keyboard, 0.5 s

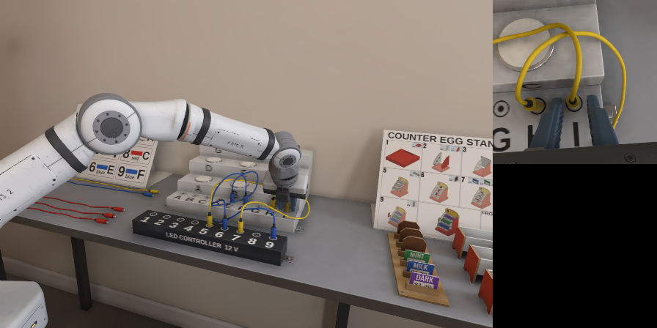R 128 365 823, 17 85 51, 95 0 -32, 25. Base. Camera 427, 1 29 96, 100 -3 0

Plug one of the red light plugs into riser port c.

> a6 r34 s16
